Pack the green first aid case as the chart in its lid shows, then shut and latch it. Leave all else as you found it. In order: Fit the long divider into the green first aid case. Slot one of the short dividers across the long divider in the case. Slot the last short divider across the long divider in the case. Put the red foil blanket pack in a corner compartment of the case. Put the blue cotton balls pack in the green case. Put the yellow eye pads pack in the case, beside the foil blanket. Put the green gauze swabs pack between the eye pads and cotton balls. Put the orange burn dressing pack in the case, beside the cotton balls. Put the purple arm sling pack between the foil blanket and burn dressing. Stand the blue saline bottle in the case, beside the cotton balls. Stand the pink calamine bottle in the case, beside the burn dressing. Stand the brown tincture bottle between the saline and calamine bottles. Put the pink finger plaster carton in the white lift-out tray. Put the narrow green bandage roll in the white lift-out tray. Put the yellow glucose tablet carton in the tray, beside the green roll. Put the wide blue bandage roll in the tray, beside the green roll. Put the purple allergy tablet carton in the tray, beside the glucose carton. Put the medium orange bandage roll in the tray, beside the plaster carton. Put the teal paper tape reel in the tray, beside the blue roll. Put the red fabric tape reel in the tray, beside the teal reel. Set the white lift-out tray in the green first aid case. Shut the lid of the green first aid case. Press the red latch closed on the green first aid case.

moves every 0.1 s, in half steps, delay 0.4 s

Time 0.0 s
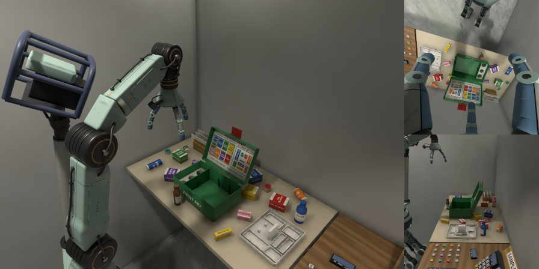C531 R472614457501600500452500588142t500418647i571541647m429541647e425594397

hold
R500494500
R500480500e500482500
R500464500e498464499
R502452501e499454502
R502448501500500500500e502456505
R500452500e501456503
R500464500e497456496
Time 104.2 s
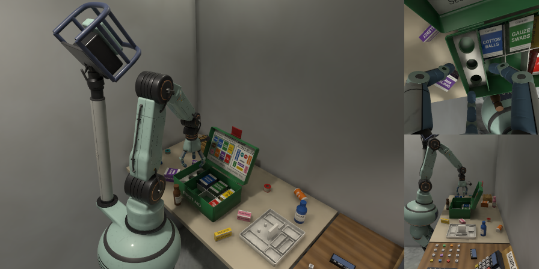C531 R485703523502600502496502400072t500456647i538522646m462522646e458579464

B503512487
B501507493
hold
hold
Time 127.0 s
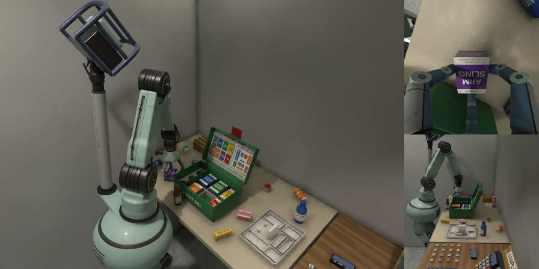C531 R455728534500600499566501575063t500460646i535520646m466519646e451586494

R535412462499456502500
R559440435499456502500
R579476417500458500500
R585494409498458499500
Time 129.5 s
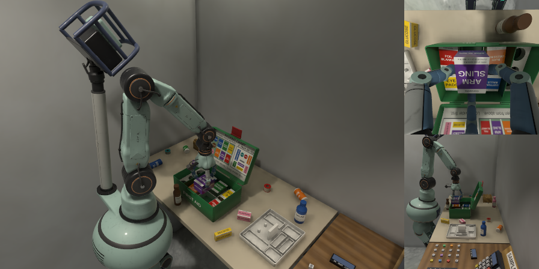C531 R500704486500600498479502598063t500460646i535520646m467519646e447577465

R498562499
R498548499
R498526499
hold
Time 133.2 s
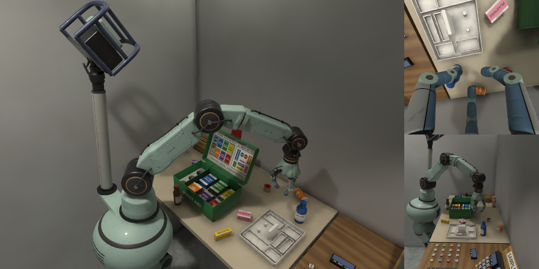C531 R589696465499600499500501600042t500471646i525514646m475515647e504607464

R520514498500502497500
R506504502
hold
hold
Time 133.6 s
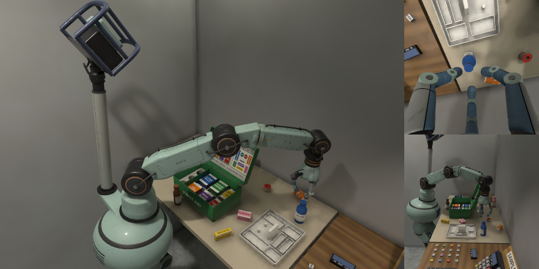C531 R607698460499600500504500600042t500471646i525514646m475515647e519631460

R500500500
hold
hold
R500516497
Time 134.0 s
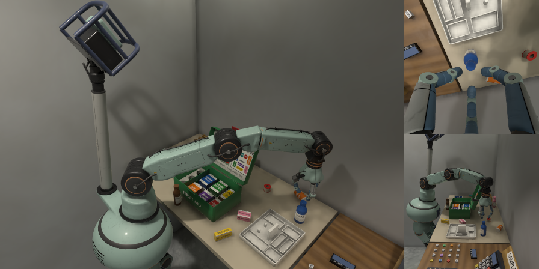C531 R608699460500600500504500600042t500471646i525514646m475515647e521635459

R497534495
R497542495
R498540496m501499500
R500536497t500504499i495497499m506497498
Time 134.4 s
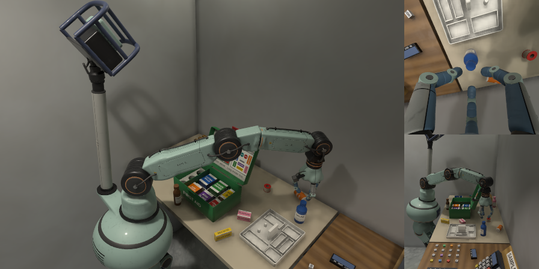C531 R608699460500600500504500600042t500471646i525514646m475515647e521635459

R500532500t500502500i498499500m502499500
R500518500t500504499i494497498m506496498
R500506500t500499501i501500501m499500501
Rt500499501
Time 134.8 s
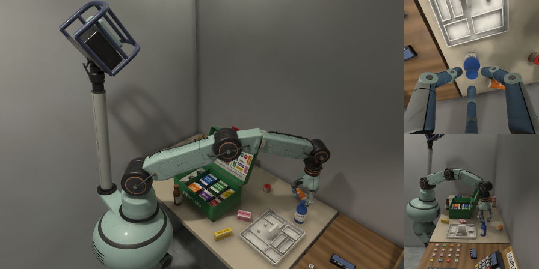C531 R608709459500600500504500600040t500472646i524514646m476514647e521635459

Rt500503501i498499501m502499501
Rt500505500i496498500m504498500
Rt500506500i495498500
Rt500506500i496498500m505497500
Rt500505500i496498500
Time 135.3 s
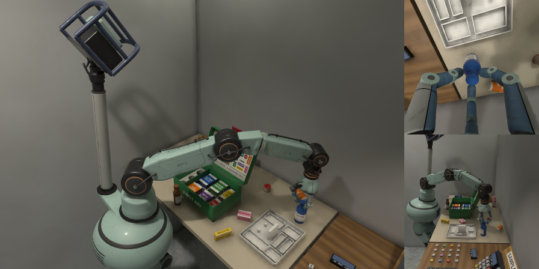C531 R608711459500600500504500600036t500473647i523513647m478512647e521635459

Rt500505500i496497500m504498500
Rt500502499i497498499m503498499
Rt500507496i491495495m509495495
Rt500512494i485491491m515491491
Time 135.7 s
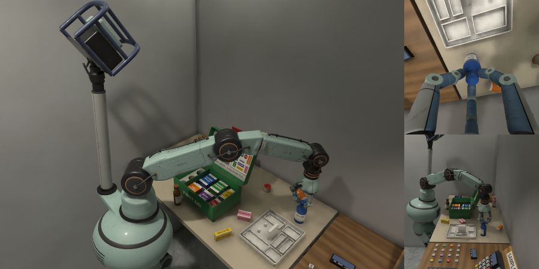C531 R608711459500600500504500600025t500480647i518511647m482510647e521635459

Rt500513493i483490490m517491490
Ri484491491m516491491
Rt500512494
hold
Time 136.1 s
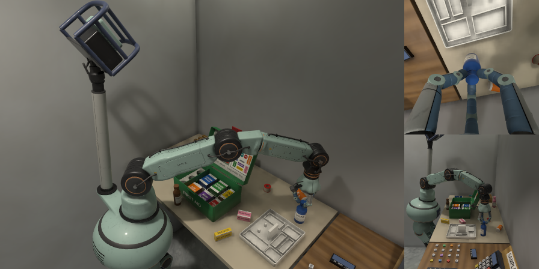C531 R608711459500600500504500600021t500482646i517510647m485509647e521636459

hold
R497476500
R490452503500498500500
R465442505500494500500
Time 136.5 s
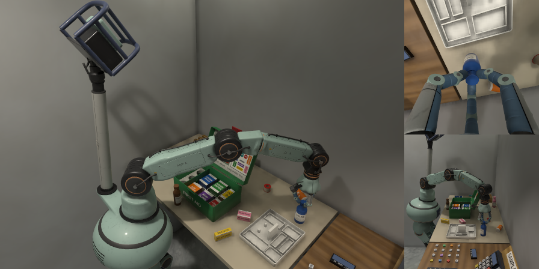C531 R608711459500600500504500600020t500483646i516509646m485509646e521636459

R439442510500488500500
R416438512500484500500
R401438516499482502500
R392436517500482503500
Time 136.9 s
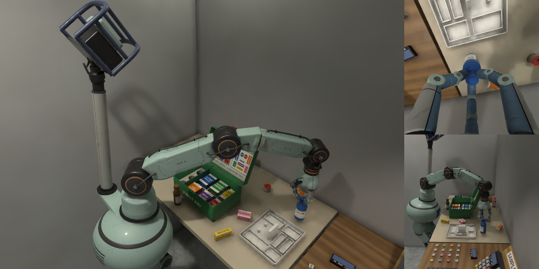C531 R604703460500600500502500600020t500483646i516509646m485509646e518627460

R394440518500482503500
R393444525500480503500
R390450535499480502500
R391462547499480502500
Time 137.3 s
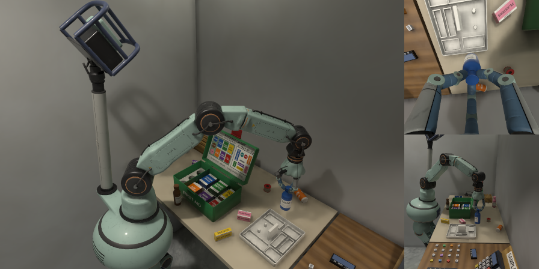C531 R584690463501600500489500599020t500483646i516510646m485509646e500603463

R396472558500480503500
R402484568500480503500
R405494578500480503500
R410502584500480503500
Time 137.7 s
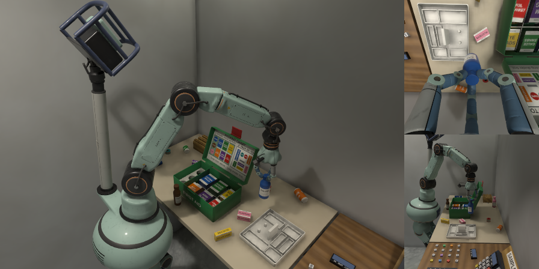C531 R560679471501600499474501597020t500483646i516510646m485509646e477587466

R414504585500480503500
R413506587500482503500
R414506585500482503500
R413506587500480503500
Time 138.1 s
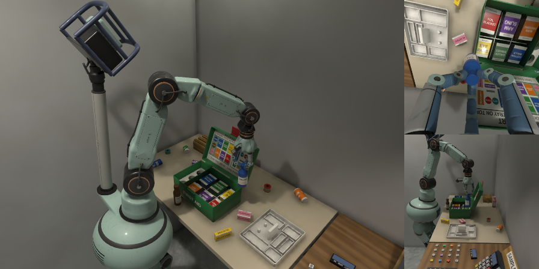C531 R538678487501600499460501591020t500483646i516510646m485509646e461580468

R413506587502480501500
R412508588502482501500
R414508585502482501500
R423514577500482503500
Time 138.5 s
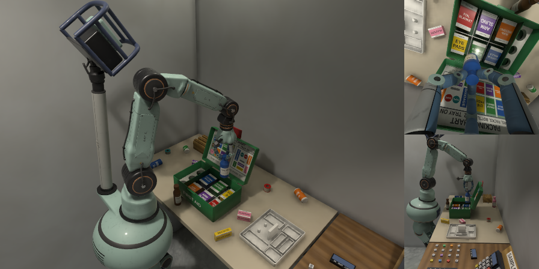C531 R522679504500600499448501586020t500483646i516510646m485509646e453578468

R436524564500484503500
R461542543
R483556522
R495556509
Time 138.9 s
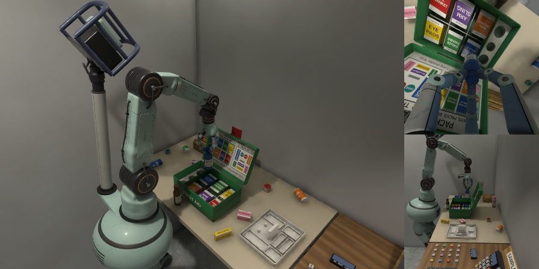C531 R500682524500600498435501576020t500483646i516510646m485509646e448578469

R499548504502500501500
R500528500
hold
hold
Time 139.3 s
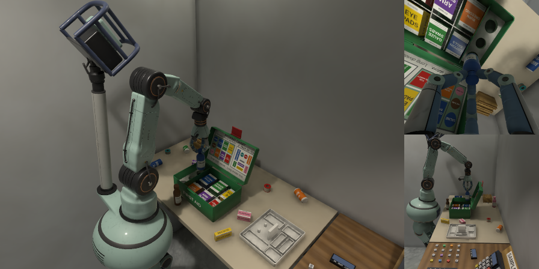C531 R494691530499600498432501574020t500483646i516510646m485509646e451579473

hold
hold
hold
hold
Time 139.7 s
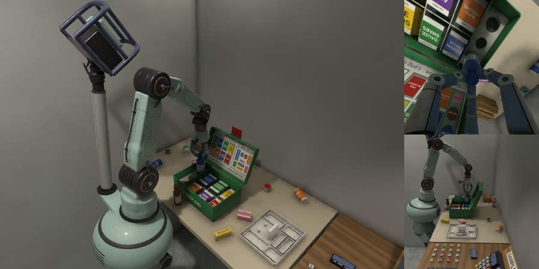C531 R494696530499600499432500573020t500483646i516510646m485509646e453580476

R500502503
R501506506503500500500
R502510504
R502514501
R502518501
R499524502
R500532500
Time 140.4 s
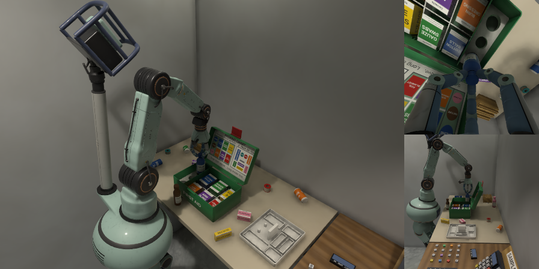C531 R495697531499600500432499573020t500483646i516510646m485509646e454580477

R500538500
R500538500
R500534500t500511495i483491490m516492491
R500518500
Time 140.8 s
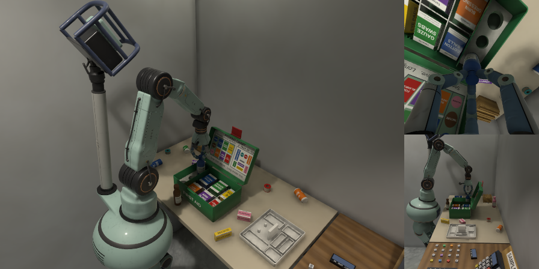C531 R495702532499600500432499573020t500483646i516510646m485509646e456582480

R500504500
hold
hold
hold
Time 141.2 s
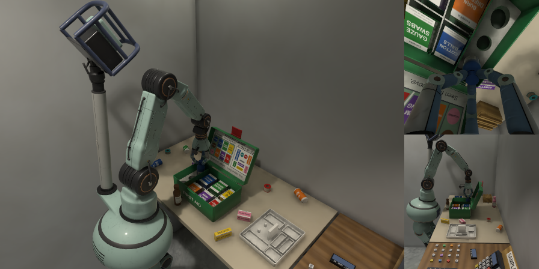C531 R495709531499600500432499573020t500483646i516510646m485509646e459584483

R500500500t500506498i491495496m508496496
Rt500501500i499500500m501500500
Rt500498500i502501500m498501500
Rt500497500i503501500m497502500
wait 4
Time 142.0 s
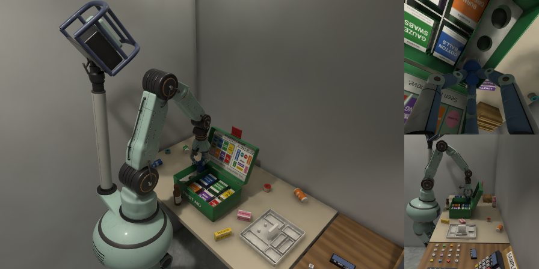C531 R495710531499600500432499573023t500481646i518511647m483510646e459584484

hold
hold
R499478502
R495454506t500494500i504503500m495502500
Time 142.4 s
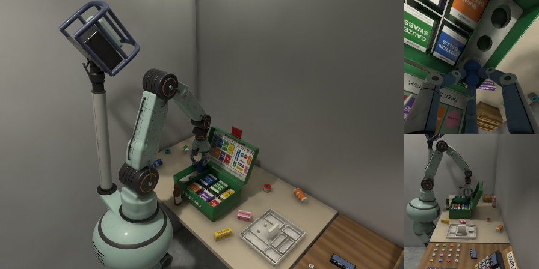C531 R495710531499600500432499573027t500479646i520511646m482511646e459584484

R478444528501496498500t500493500i505504500m494503500
R459448554502490497500t500493500i504503500
R446452577502486497500
R443458590504486495500m498501500
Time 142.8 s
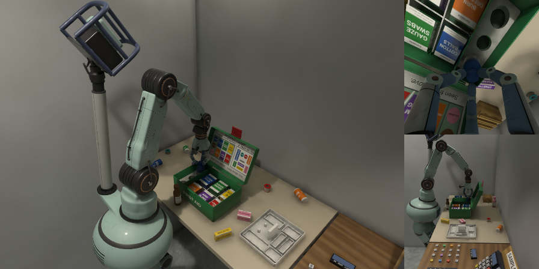C531 R495707532499600500432499573028t500479646i520511646m482511646e458583483

R459462603505484497500i501500500
R487468607505484497500
R524478605504484495500
R557488599504484495500
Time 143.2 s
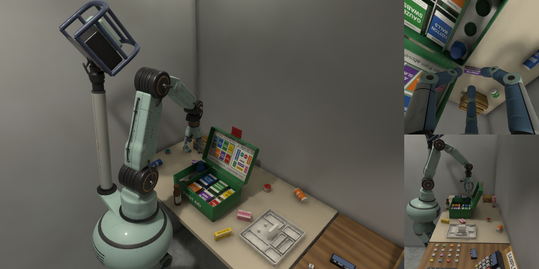C531 R485695545502600502427500568040t500472647i524514646m476514646e453581480

R577496589504484495500
R585500583504486495500
R589502578505486494500
R593502579505486494500
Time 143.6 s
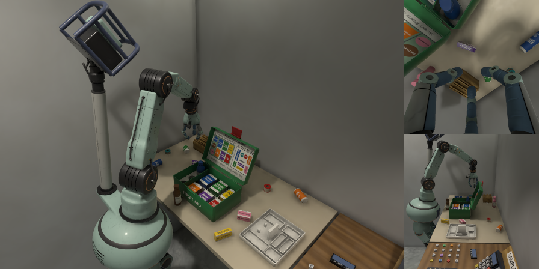C531 R488689571505600505418502557042t500471646i525514647m475514646e456587495

R594504572505486494500
R600508557505484494500
R602516512503484492500
R600524467503484492500
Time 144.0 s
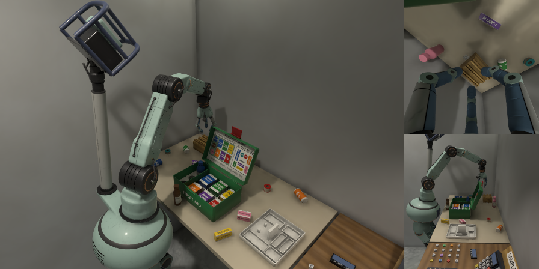C531 R504689587508599507413503549042t500471646i525514647m475514646e463596506

R588526440503484492500
R572526432503488492500
R547528450504492495500
R526528477501496498500
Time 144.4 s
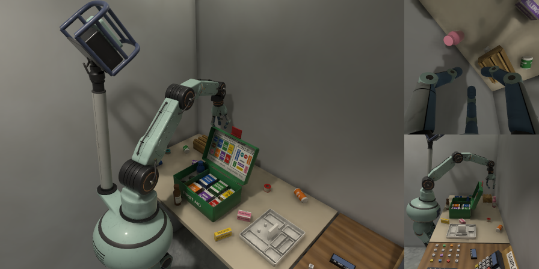C531 R529692593511599511407507537042t500471646i525514647m475514646e475610515

R512518492
hold
R500500500
hold
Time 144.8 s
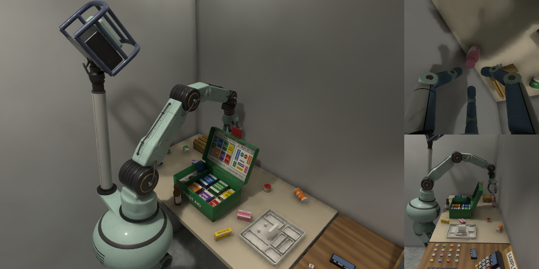C531 R540697582513598514405509531042t500471646i525514647m475514646e479608510

hold
R500518503498500499500
R502534504
R503542505
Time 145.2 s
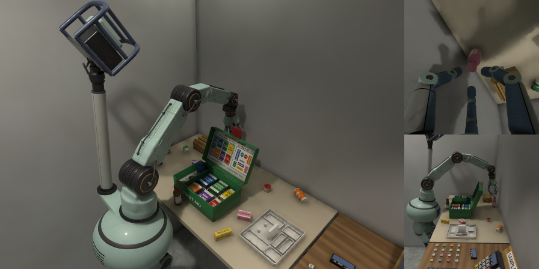C531 R541699582514598513405509531042t500471646i525514647m475514646e480609510

R505540507
R506536505t500504499i495497499m505497499
R505530504t500502500i498499500m502499500
R503518502t500505499i494497498m506497498
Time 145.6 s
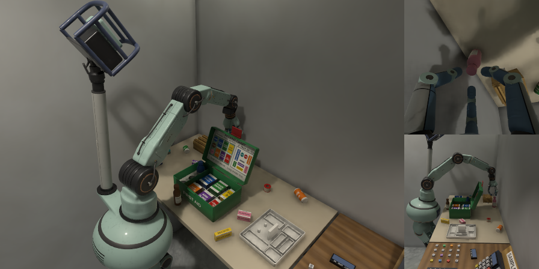C531 R541705583514598513405510531042t500471646i525514647m475514646e481612512

Rt500499500i500501500m499501500
Rt500499501m499501501
Rt500503501i498499501m502499501
Rm503498501
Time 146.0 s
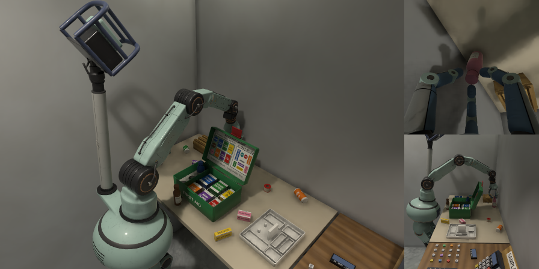C531 R542712584514598513405510531035t500474646i522513646m478513646e483615513

Rt500505500m504498500
Rt500506500i496497500m504498500
Rt500505500i496497500m504497500
Rt500505500i496497500m504497500
Rt500501500i501500500m504497500
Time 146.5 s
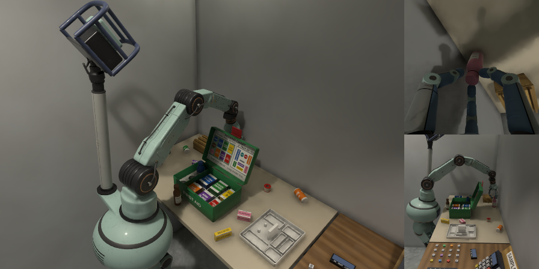C531 R542711584514598513405510531031t500477647i520512646m479512646e483615513

Rt500504498i495497498m504498498
Rt500509495i489494494m510495494
Rt500511495i487493494m511494494
Ri488493494
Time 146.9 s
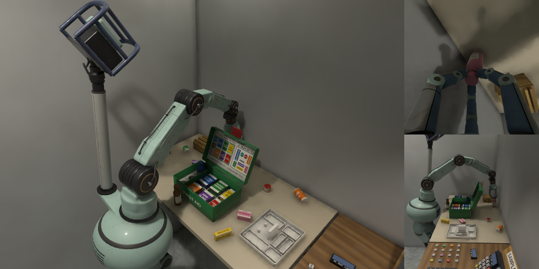C531 R542711584514598513405510531023t500481647i517510647m483510647e483615513

Rt500509496
hold
hold
R494478498
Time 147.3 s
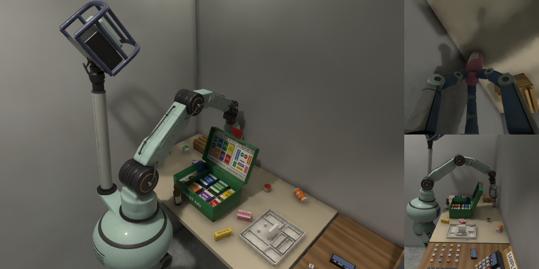C531 R542711584514598513405510531021t500483646i517510646m484510646e483615513

R487454500
R475442516
R460438537i488492494m511493494
R446434555t500510496i486491493m513492493
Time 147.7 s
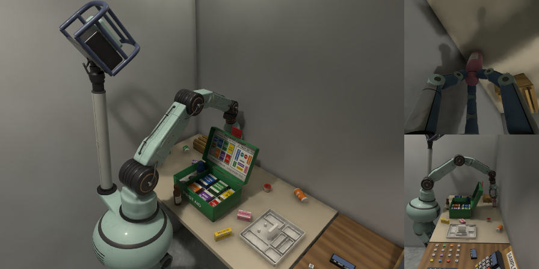C531 R542710583514598513405510531021t500483646i516510646m484510646e482614513

R433430562500502500500t500512495i484491492m515491492
R419438541499512502500t500513494i484490491m515491491
R406446515499524504500
R406466477501544506500
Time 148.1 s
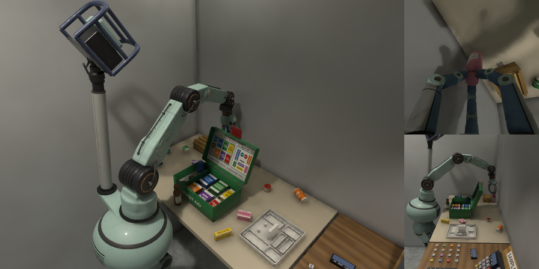C531 R533696591514598513405510531020t500483646i516510646m484509646e477611514

R405482445501562508500
R409492428498566509500
R413498420498564509500
R412502418497564508500
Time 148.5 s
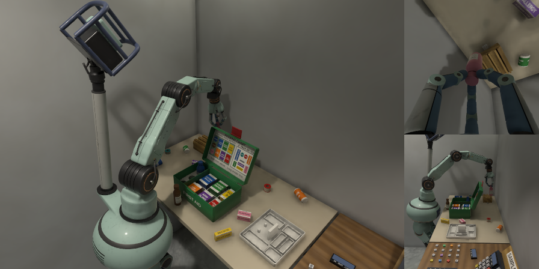C531 R517686596514598511410508544020t500483646i516509646m485509646e470607514

R413500413495566506500
R420500411496566505500
R428500404498568503500
R442498396496568502500
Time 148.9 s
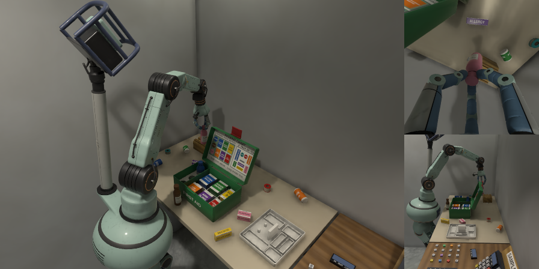C531 R496684580512599504442504581020t500483646i516509646m485509646e459593503

R455496390494570501500
R468496385494568501500
R481496383494566501500
R491496380494566498500
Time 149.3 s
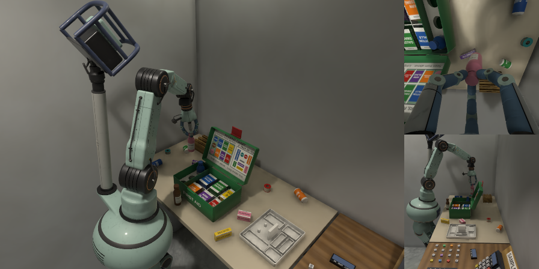C531 R478684556510599496495504600020t500483646i516509646m485509646e450582484

R492498381494564495500
R495504394494560495500
R496516415494552495500
R497538446494530498500
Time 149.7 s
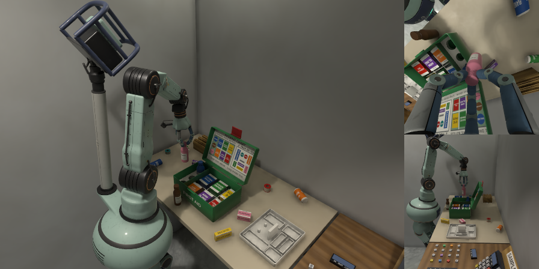C531 R472683530507599489544506589020t500483646i516509646m485509646e444577466

R500556474497510500500
R502556491
R501546498
R500524500
